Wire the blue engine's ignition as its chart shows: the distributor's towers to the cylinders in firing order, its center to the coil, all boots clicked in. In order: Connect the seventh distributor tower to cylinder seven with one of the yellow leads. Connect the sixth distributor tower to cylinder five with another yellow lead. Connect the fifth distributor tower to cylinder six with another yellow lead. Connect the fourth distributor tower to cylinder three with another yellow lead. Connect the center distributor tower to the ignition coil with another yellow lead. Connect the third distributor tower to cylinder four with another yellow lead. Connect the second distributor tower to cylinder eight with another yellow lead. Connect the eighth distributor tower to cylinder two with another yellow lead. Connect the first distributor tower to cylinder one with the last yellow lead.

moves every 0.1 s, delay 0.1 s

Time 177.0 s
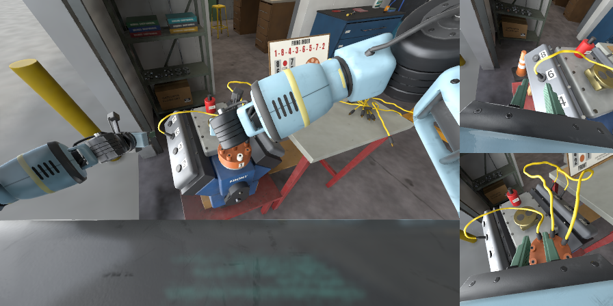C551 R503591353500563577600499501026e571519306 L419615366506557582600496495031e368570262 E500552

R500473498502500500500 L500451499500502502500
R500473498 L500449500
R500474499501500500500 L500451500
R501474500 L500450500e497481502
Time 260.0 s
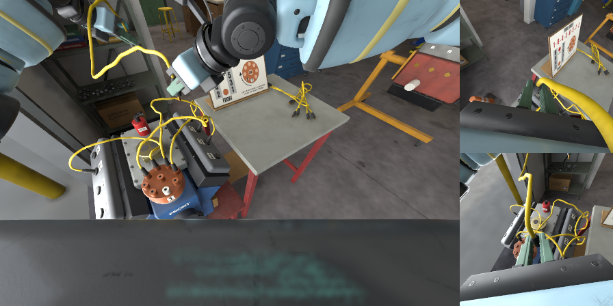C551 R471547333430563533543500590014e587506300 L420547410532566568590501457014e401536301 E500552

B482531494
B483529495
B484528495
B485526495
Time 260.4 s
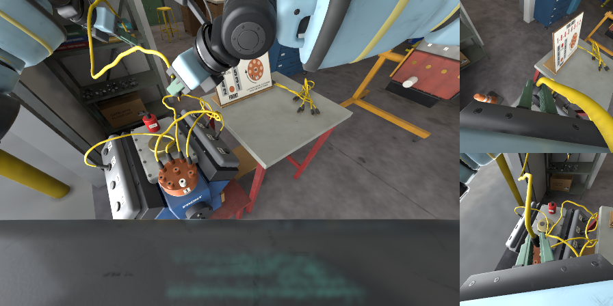C551 R471547333430563533543500590014e586506300 L420547410532566568590501457014e401536301 E500552

B486524495
B488521496
B489519497
B490517497
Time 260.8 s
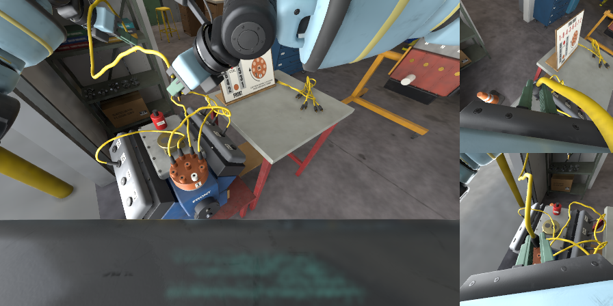C551 R471547333430563533543499590014e586506300 L420547410532566568590501457014e400536301 E500552

B492515497
B493512498
B494509498
B496506499
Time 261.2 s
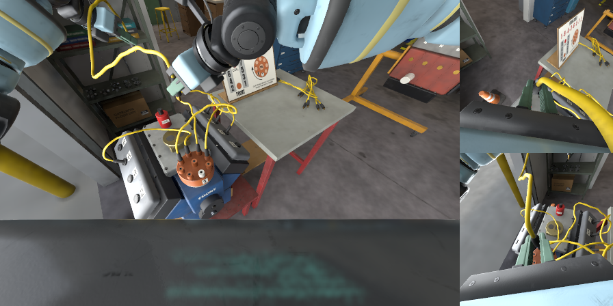C551 R471547333430563533543499590014e585506299 L420547410532566568590500457014e400536300 E500552

B498504499
hold
L500500501499500500500
hold
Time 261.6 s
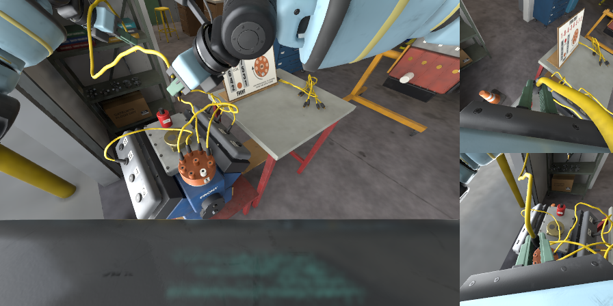C551 R471547333430563533543499590014e585506299 L420547410532566568590500457014e399536300 E500552

hold
hold
hold
hold
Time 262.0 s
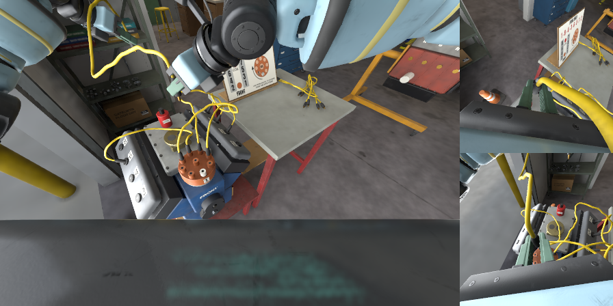C551 R471547333430563533543500590014e585506299 L420547410532567567590500457014e400536300 E500552

hold
hold
R500509500 L500508500
R500520500 L500519500
R499537500 L499535500
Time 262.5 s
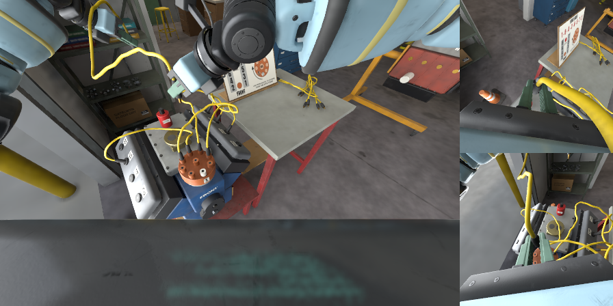C551 R471550333430563533543500590014e585507299 L420550410531567567590500457014e399536300 E500552

R499549500e496520510 L499547500
R499557500e495527512 L499556500
R500559500e496535513 L499557499
R500558499e497541513 L499555499
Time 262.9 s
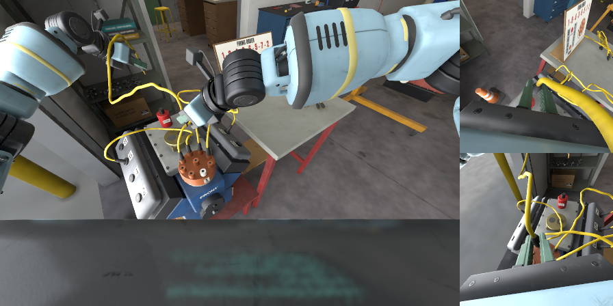C551 R471571333430563533543500590014e583515303 L420571410532567567590500457014e395547298 E500552

R500554499 L499551500
R500547500 L500545500
R500540500 L500539500
R501535500 L500534500
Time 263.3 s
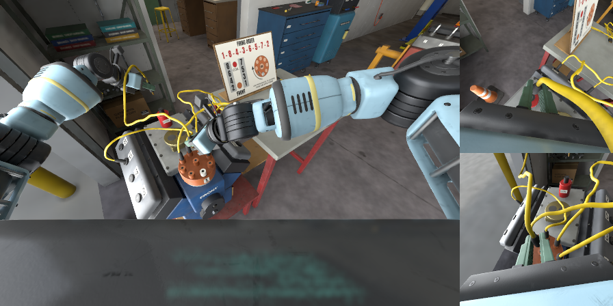C551 R470593333430563533543500590014e582533308 L420592410532567567590500457014e394558296 E500552

R501532499 L500531500499500501500
R501524500 L500522500
R500515500e498509501 L500514500
R500507500e498501501 L500507499e499500500
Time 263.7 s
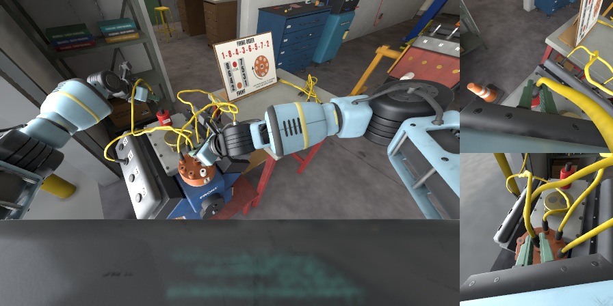C551 R470605333430563533543500590014e582546309 L419603410531567567590501457014e396564296 E500552

Re499500500 L500503499
hold
hold
hold
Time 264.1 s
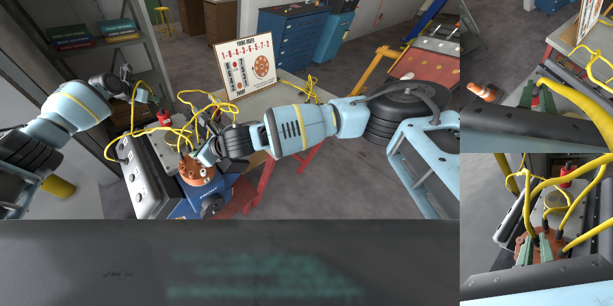C551 R470606333430563533543500590014e582546309 L420604410531567567590501457014e396564296 E500552

hold
hold
hold
R498501499 L503506502499500501500
R497502498 L505512503497500501500
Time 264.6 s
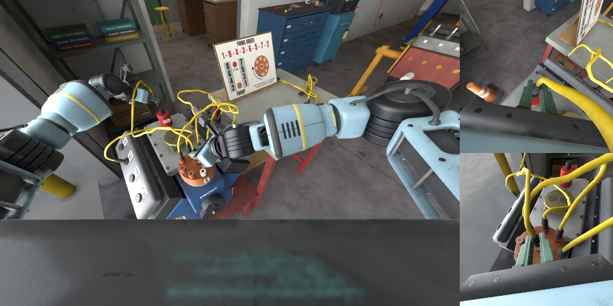C551 R470606333430563533543500590014e582546309 L420604410531568567590501457014e396564296 E500552

R498504499 L504512502
R500504500 L501507501
R500504500 L500505500
R500505500 L499505499
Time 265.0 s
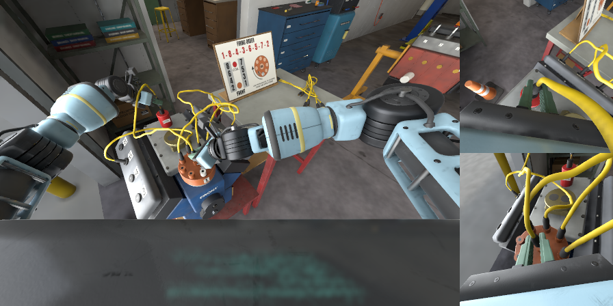C551 R470607332430563533543500590014e581548309 L421609411531570565590500457014e400565298 E500552

R500506500 L499506500
R500506500 L500506500
R500505500
L500504500
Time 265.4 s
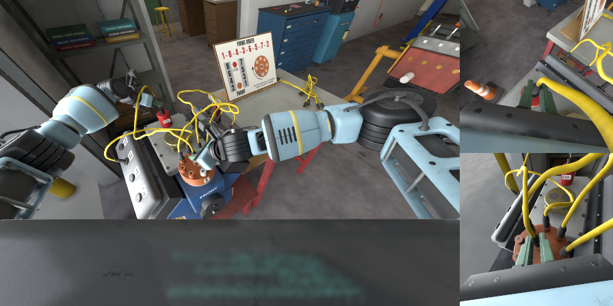C551 R469609333430563534543500590014e581550309 L421610411531569565590501457014e400566298 E500552

hold
hold
R500505500 L501505500
R500508500 L500507500
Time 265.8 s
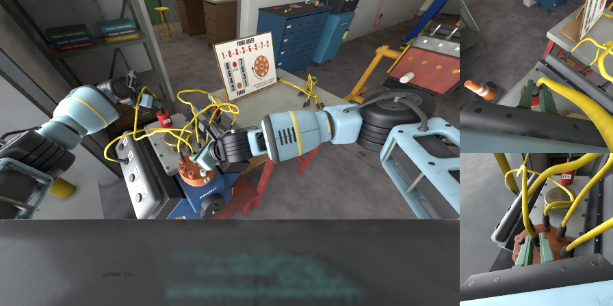C551 R469610333430563533543500590014e581550309 L421611411531569565590500457014e400566298 E500552

R500510500 L500510500
R500511500499500499500 L500513500499500501500
R500514500 L500515500
R500516500 L500517500
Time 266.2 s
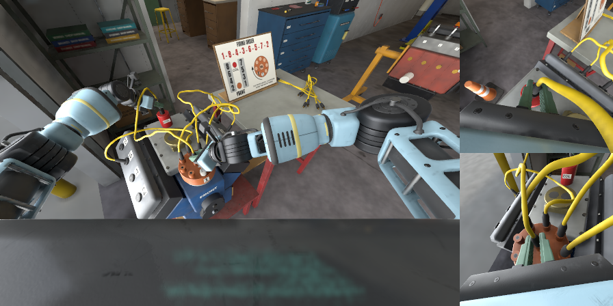C551 R469611334429562534543499590014e581552310 L420612411530568566590501457014e400567299 E500552

L500515500
hold
hold
R500508500 L500509500
R500504500 L500505501
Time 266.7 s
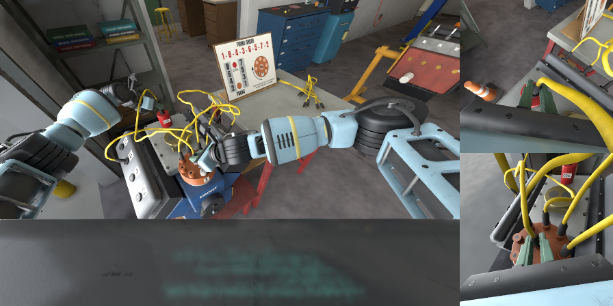C551 R469612334429562534543499590014e581553309 L420613411530568567591501458014e401568299 E500552

R500501500 L500501500
R500498500 L500499500
hold
L500498500
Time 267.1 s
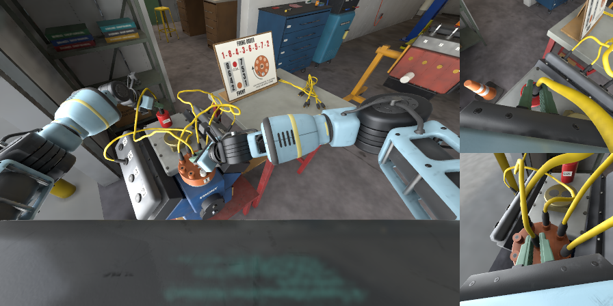C551 R470612332430563533543500590014e581552308 L421612410530569565590501457014e400567297 E500552

hold
hold
R501499499500500500510 L500500500500500500510
R501500499500500500512 L500501500500500500517
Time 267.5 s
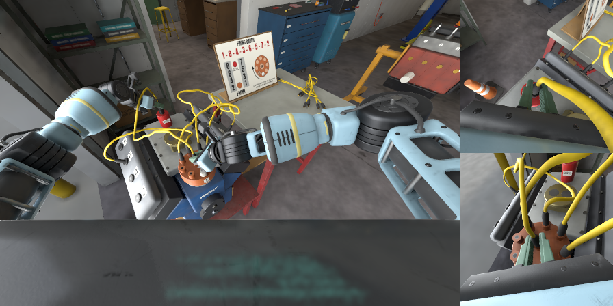C551 R470612332430564533543500590014e581551309 L421612410530570565590501457015e401567297 E500552

L501504499500500500500
R501504499500500500500 L501506499500500500538
R503499499 L499503498
R506493497 L497500495
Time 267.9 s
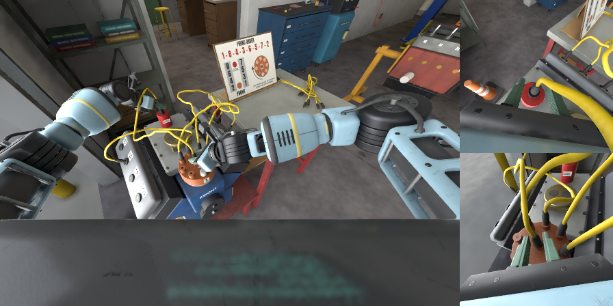C551 R470612332430563533543500590026e581551309 L421613410530569565590501457052e401567298 E500552

R512486494 L496499491
R517481492 L494498487
R518474492e519477496 L491495485
R515469492500500501500e517472495 L487493485
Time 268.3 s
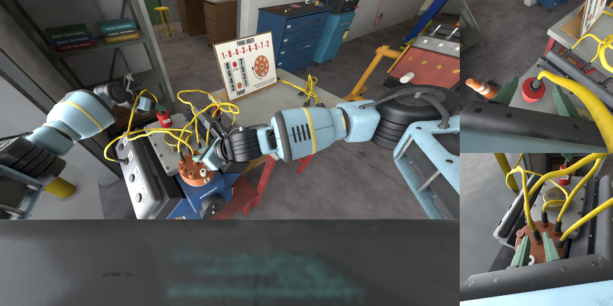C551 R475604330430563533543500590026e586547308 L419612406530569565590501457070e396568294 E500552

R512463494e515470494 L482493486
R510459496500500501500e513468493 L479493488
R507457497500500502500e511466492 L476492490
R504456498501500502500 L475491492
